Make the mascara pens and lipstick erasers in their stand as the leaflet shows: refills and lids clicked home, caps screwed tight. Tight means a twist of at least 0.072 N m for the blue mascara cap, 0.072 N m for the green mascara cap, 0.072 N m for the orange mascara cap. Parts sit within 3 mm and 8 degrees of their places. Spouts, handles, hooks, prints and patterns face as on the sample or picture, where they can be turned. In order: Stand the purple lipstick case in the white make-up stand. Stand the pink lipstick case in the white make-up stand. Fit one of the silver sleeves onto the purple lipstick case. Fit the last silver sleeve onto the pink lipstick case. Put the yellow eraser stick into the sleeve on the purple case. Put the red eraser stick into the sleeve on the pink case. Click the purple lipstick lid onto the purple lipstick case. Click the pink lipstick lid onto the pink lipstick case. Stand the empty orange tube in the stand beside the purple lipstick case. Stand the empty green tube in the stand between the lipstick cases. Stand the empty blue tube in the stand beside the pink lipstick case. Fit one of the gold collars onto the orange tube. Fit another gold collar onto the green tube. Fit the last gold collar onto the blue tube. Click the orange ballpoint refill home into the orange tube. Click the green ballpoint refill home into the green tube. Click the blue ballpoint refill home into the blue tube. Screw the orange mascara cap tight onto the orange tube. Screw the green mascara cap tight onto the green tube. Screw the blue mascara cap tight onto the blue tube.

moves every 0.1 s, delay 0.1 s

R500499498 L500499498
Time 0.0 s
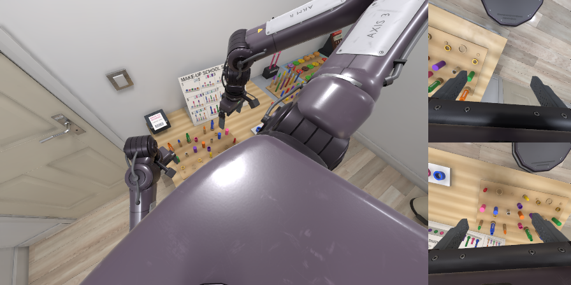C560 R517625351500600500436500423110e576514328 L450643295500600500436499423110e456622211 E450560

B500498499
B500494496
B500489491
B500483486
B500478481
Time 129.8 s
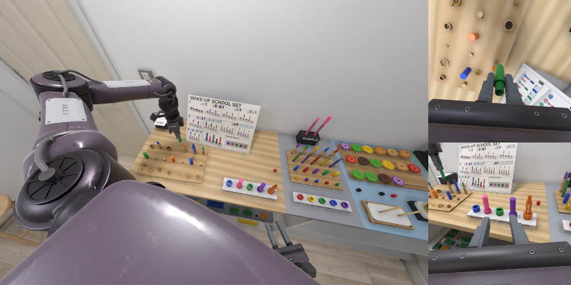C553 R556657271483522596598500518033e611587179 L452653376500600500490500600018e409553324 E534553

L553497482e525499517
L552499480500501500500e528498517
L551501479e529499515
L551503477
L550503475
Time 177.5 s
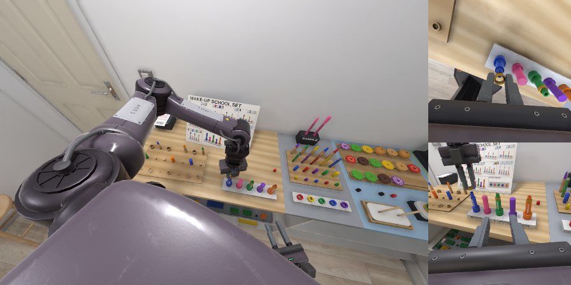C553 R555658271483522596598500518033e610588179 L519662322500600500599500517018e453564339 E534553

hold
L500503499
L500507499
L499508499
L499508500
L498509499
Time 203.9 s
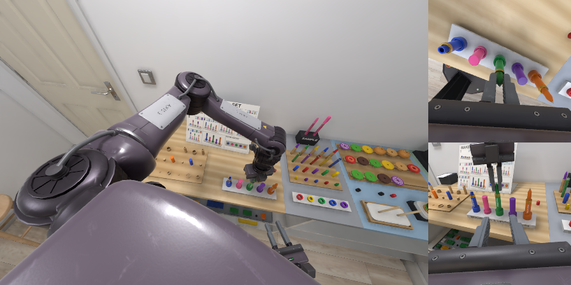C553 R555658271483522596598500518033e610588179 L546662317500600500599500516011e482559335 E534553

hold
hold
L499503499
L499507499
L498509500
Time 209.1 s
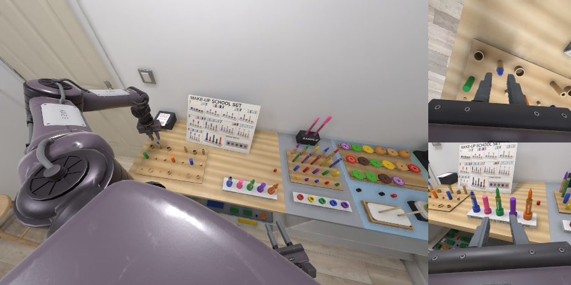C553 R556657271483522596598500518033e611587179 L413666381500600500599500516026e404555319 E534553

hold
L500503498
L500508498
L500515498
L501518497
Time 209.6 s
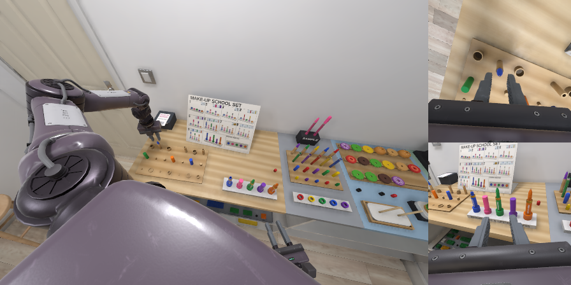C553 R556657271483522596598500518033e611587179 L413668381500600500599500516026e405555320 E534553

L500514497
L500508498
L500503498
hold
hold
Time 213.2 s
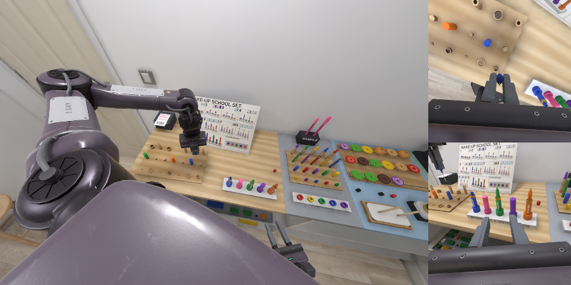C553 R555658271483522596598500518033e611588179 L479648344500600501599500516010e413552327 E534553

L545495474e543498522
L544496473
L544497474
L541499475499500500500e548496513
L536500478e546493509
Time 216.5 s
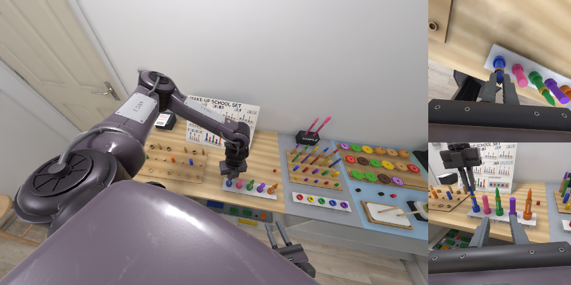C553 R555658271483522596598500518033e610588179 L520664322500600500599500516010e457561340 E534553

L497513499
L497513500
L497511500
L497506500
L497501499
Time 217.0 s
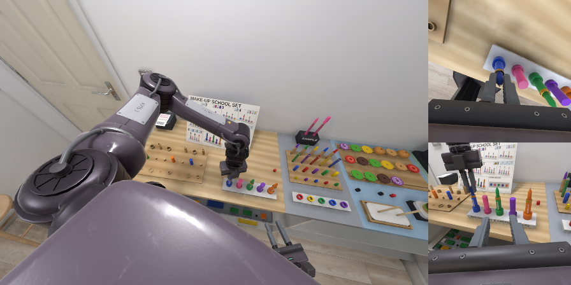C553 R555658272483522596598500518033e611588180 L520666323500600500599500516011e458562340 E534553

L498496499
L498490499
L498488499
L498491499
hold
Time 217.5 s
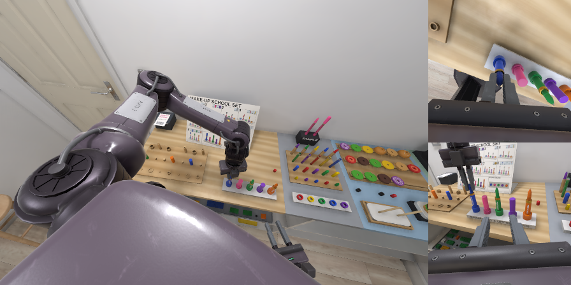C553 R555658271483522596598500518033e610588179 L519663322500600500599500516011e456560340 E534553

hold
hold
R501502503 L499503500
R504505508 L499507499
R509509515 L499508499e505501500
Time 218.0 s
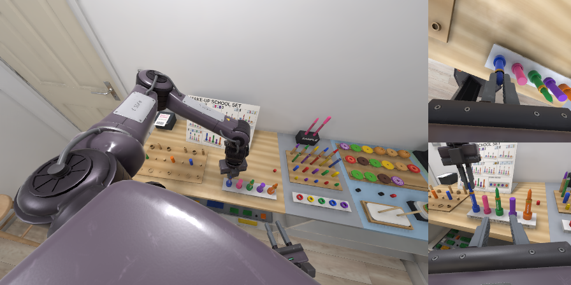C553 R555658272483522596598500518033e610588180 L519663322500600500599500516011e456560340 E534553

R513513521 L499507500501500500515
R515515524 L499504500
R516516525
R515517525 L499496500
R516516525 L499490499
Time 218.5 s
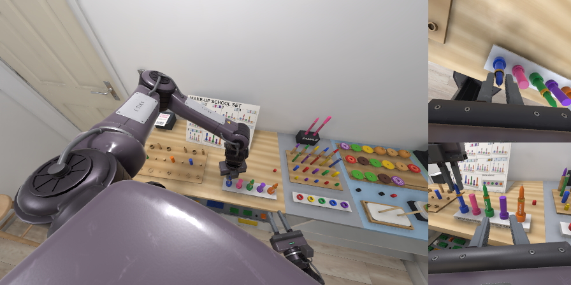C553 R563665283483522596598500518033e610592185 L519665322500600501599500516025e457560340 E534553

R516516524500501500500 L499482499
R516516524 L498477500500499500506
R513514521e495509519 L491480503499497500500
R511511517500500499500 L482486507499494500500
R507508512 L469494513500490500500
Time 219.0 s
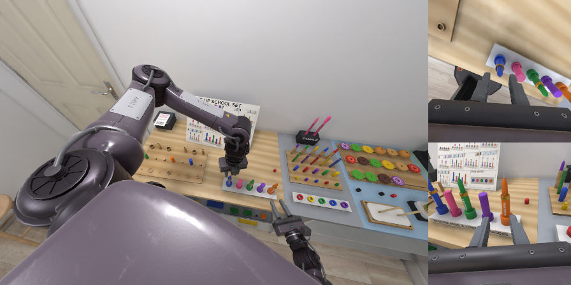C553 R571675297483522596599501517033e607598194 L518657322500600500598500518032e453556340 E534553

R503505507 L458500517500488500500
R501501503500500500500 L452504519500487500500
L450506520500487500500
L451507521500487500500
L451508521500487501500e460497483
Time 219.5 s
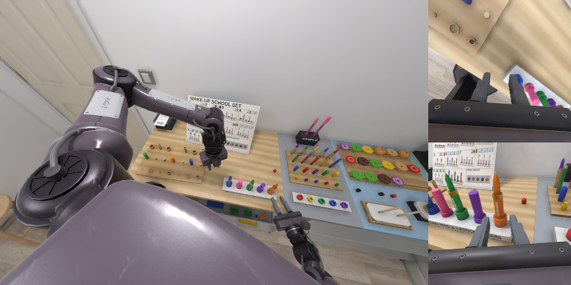C553 R574677301483522596599500517033e606600197 L496657332500600500592500540032e430555335 E534553

L452509521500487501500
L452509521501487500500
L451511520501486500500
L451511520500487500500
L451511521500487500500
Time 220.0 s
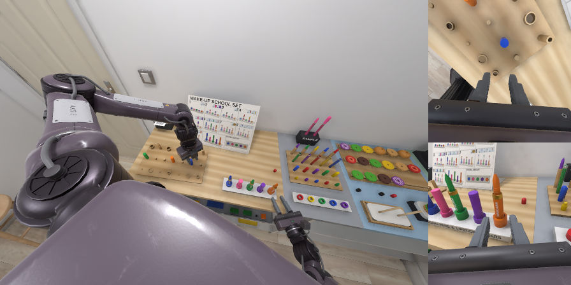C553 R574677301483522596599500517033e606600197 L472661342500600500581500559032e408555323 E534553

L453511520500487500500
R500500499 L456512519500487500500
L461513517501487501500
L468513513501486501500
L477512509500487500500
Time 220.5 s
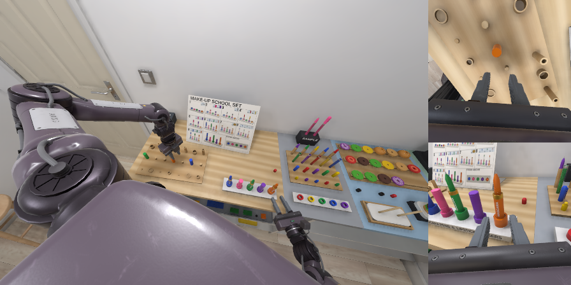C553 R574677301483522596599500517033e607600197 L444669354500600500561500579032e400555315 E534553

L487510505500489500500
L495508502501492500500
L499504499
L500500498500499500500
hold
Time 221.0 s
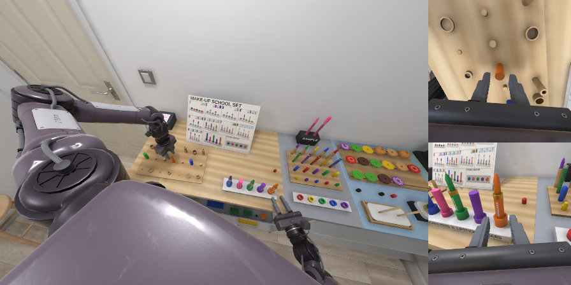C553 R574677301483522596599500517033e607600197 L437675357500600500546500589032e400556315 E534553

hold
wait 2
L501499499
R500499499 L502499498
hold
hold
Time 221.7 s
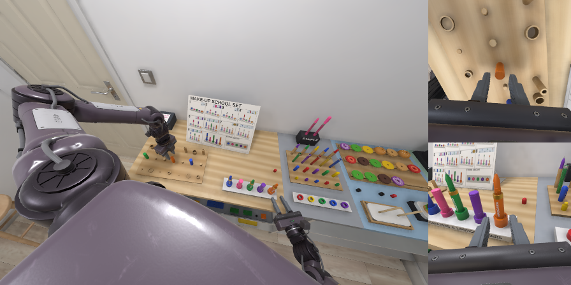C553 R574677301483522596599500517033e607600197 L438675357500600500546500589032e400556315 E534553

hold
R500499503 L500503499
R499499508 L500509499
R498499515 L501516499
R497500520 L501520499
R497500520 L500516499
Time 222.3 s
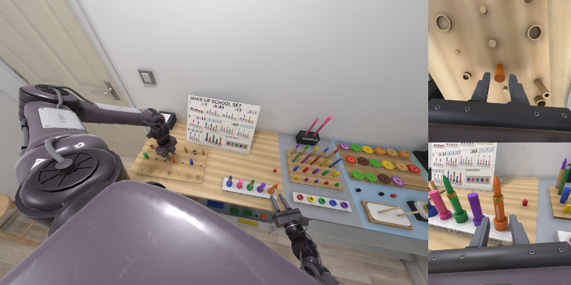C553 R574677305483522596599500517033e606601199 L438679357500600500546500589032e402557317 E534553

R497500517 L500509499
R498499512 L500503498
R499499507
hold
hold
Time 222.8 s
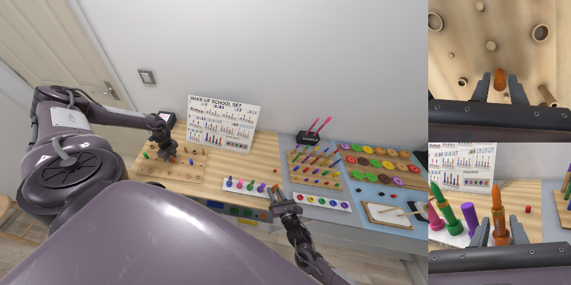C553 R572677313483522596599500517033e604603204 L438684357500600500546500589032e404559319 E534553

R500499499500500500467 L501499499500500500484
R500499499
hold
hold
hold
hold
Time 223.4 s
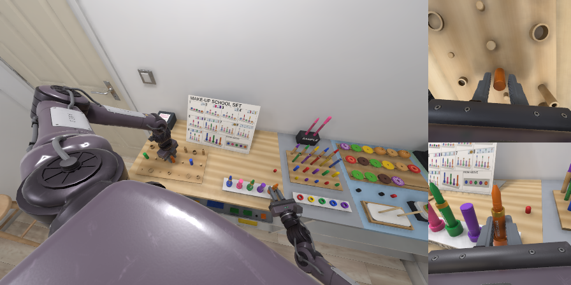C553 R572677314483522596599500517018e604603204 L438684357500600500546500589029e404559319 E534553

hold
hold
L500496499500500500496
L500492499
L501487499
L502482498
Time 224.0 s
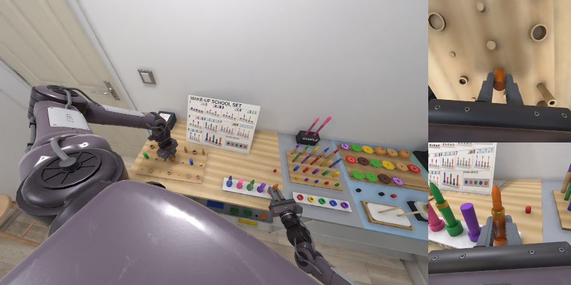C553 R572677314483522596599500517018e604603204 L438682357500600500546500589019e403558318 E534553

L509476495501497501500
L520472492500494501500
L534473487500492500500
L544476483500490500500
L550480482500489500500
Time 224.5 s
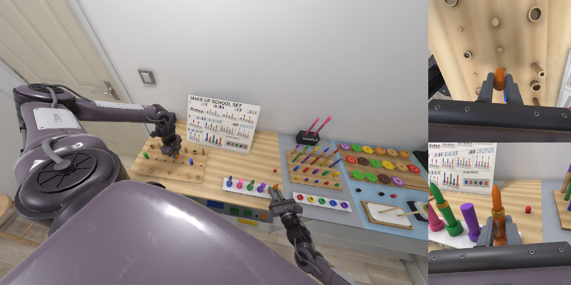C553 R572677314483522596599500517018e604603205 L449669353500600501537499593019e401556316 E534553

L551483482499489500500e524500522
L551484481499489500500
L551485481500488500500
L550487480500488500500
L551487480500489500500
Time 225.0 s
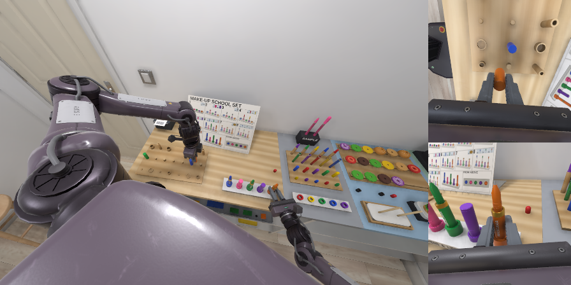C553 R572677314483522596599500517018e604603205 L477660344500600500517500599019e412556326 E534553

L551487481500489501500
L552487481500488500500e547502520
L552488481499488500500e549501517
L551489481499489500500e551502513
L551489481500489500500e554498510
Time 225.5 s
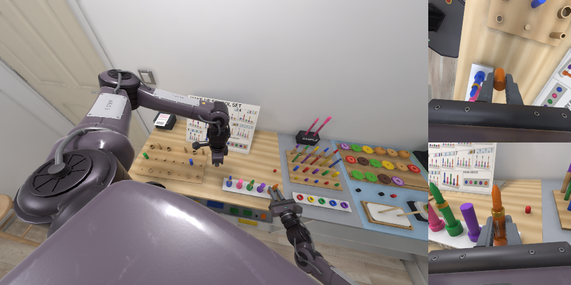C553 R572677314483522596599500517018e604603205 L506654334500600500495500600019e434558337 E534553

L551489481500488500500e555489507
L551489481500488500500e559486502
L552489481500489500500e557491497
L551491481500489500500e556491493
Re502501500 L551492481500489499500e556485487
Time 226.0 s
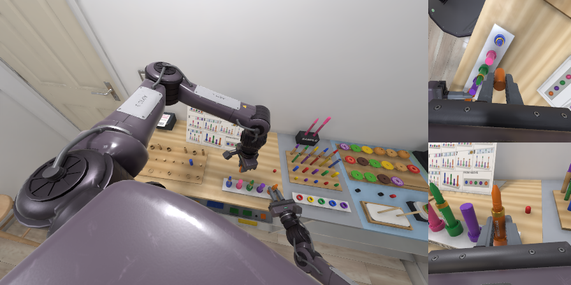C553 R572678313483521596599500517018e603603205 L534649324499600500474500596019e464554339 E534553

L552492481501489499500e555485482
L551493481501489500500e551495480
L548496482500489500500e546505477
L545499484500488499500e540510475
L536505487500488499500e534510478
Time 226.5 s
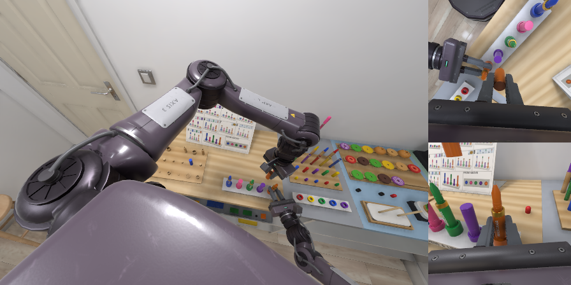C553 R571677314483521596599500517018e603603205 L562645315499600500454500589019e493549330 E534553

L525509490500489499500
L513510494500491499500
L504509497500494500500
L500504500500497500500
hold
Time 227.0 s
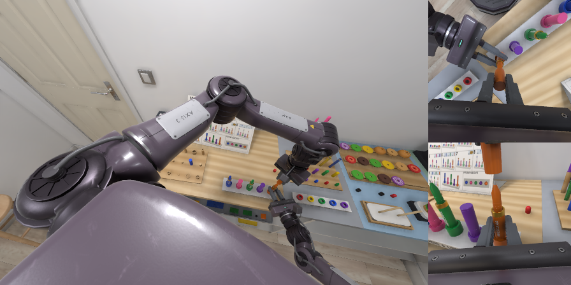C553 R571677314483521596599500517018e603603205 L572650312500600500440500580019e504555322 E534553

hold
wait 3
L497500500
L496500500
hold
hold
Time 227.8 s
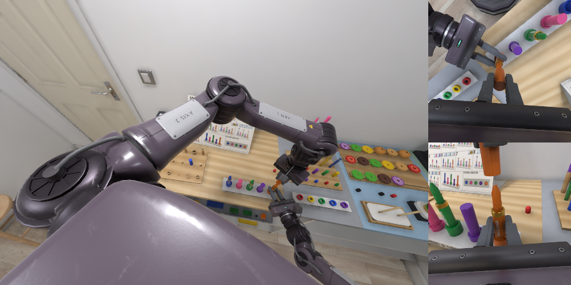C553 R571677314483521596599500517018e603603205 L572650312500600500439500579019e504555322 E534553

L499499499
hold
L499500499
L500501499
L500501499
L500502499
L499508499
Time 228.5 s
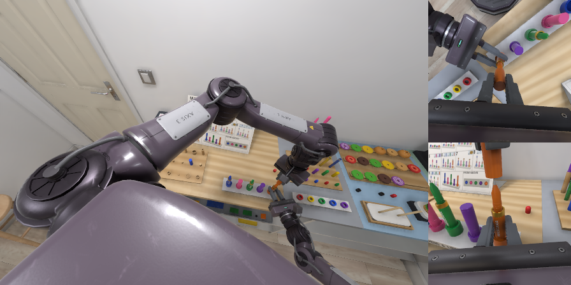C553 R571677314483521596599500517018e603603205 L573651312500600500439500580019e504555321 E534553

L498515500
L498517500
L498516499
L499513499
L498510499501501500500
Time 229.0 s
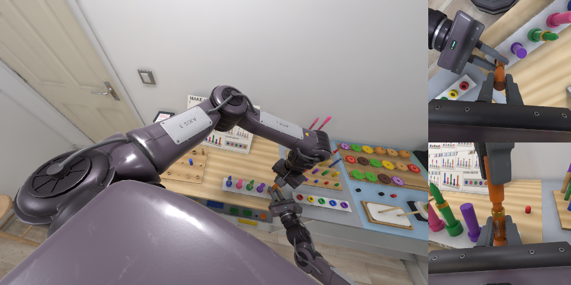C553 R571677314483521596599500517018e603603205 L573659311500600500439500580019e505560320 E534553

L498506499500518499500
L499502500500541499500e507488496
L499502500500553499500
L499502499500555499500
L499502499500556500500
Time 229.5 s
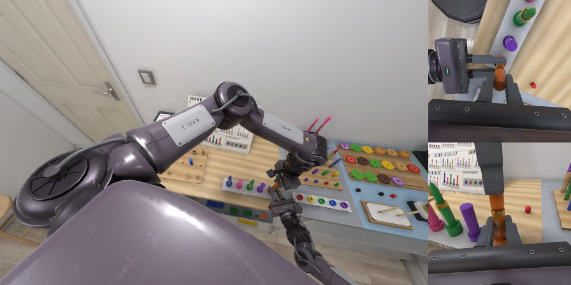C553 R572677314483522596599500517018e604603205 L573661312500600500495500600019e507557319 E534553

L499502499500556500500e505494494
L499502499500556499500e502499498
L499502499499556499500e499503499
L499502499499555499500e501504500
L499502499500555499500e501505500
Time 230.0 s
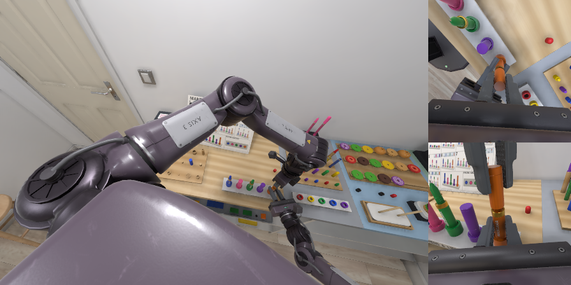C553 R572677314483521596599501517018e604603205 L573661312500600500584500554019e509553317 E534553

L499502499500556499500e501503499
L499502499499556499500e501502499
L499502499499556499500e502502499
L499502499500556499500e501503499
L499502499500556499500e501505500
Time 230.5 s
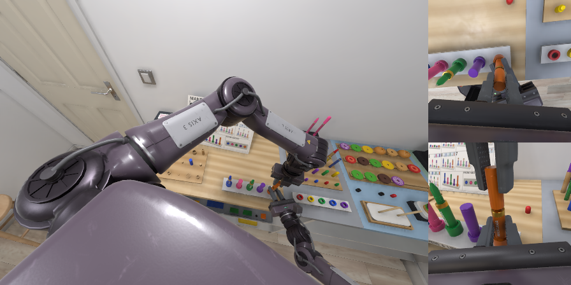C553 R572677314483521596599500517018e603603205 L573661312500600500589500454018e509553317 E534553

L499502499499556499500e500505500
L499502499499556499500e500502499
L499502499499555499500e502502499
L498502499499556499500e502500499
L499502499499556499500e500503499
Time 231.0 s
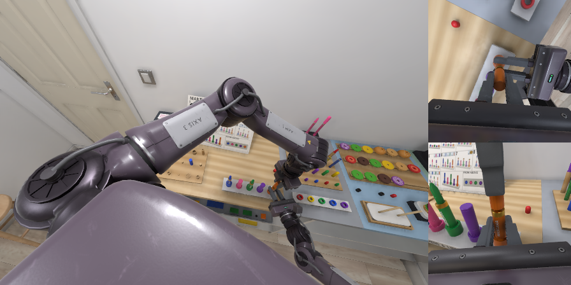C553 R572677314483522596599500517018e604603205 L573661312499600500506500400019e509553317 E534553

L499502499499556499500e501505500
L498502499499556499500e499503500
L498502499499556499500e499503500
L499502500499554499513
L499502500499537499500
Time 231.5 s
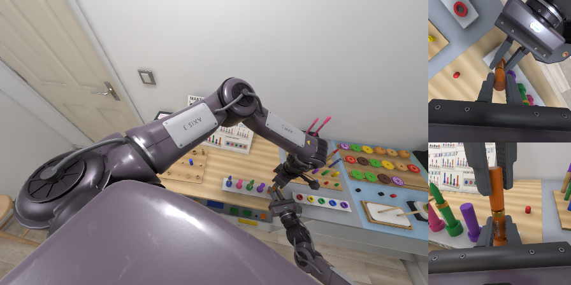C553 R572678314483522596599500517018e603603205 L573662312500600500416500445019e509554317 E534553

L498502499500515500500
hold
L499499499
hold
hold
L499499500500477500500
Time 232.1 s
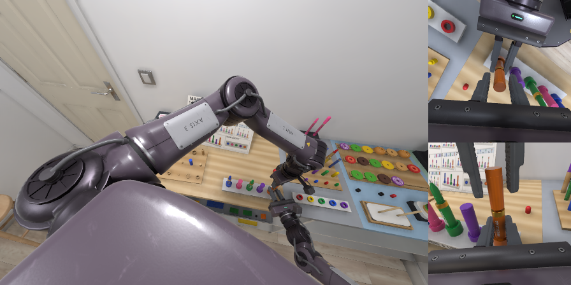C553 R571678314483521596598500517018e603603205 L573663312499600500406500466032e510552316 E534553

L499499500500454500500
L498499500501445500500
L498499500501445500500
L498499499500445500500
L499500499500445500500
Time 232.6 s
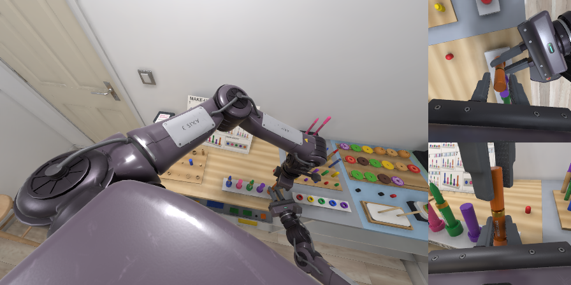C553 R571678314483521596599500517018e603603205 L573662312500600500465500406032e507558318 E534553

L499500499500445501500
L498499500500445501500
L498499500501445500500
L499499499501445500500
L499499499500445500500
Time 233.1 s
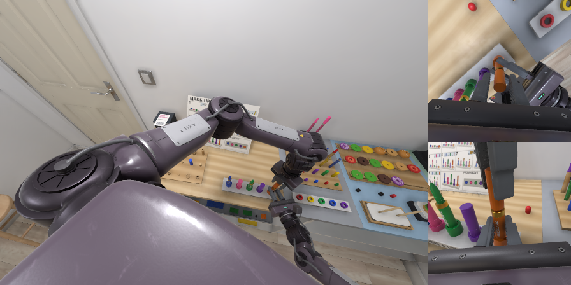C553 R571678314483521596599500517018e603603205 L572662312500600500564500423032e504567319 E534553

L499499500500445501500
L498500500500445501500e500509497
L498500499500445500500e500505499
L498499499500445500500e501500500
L499499499500445500500
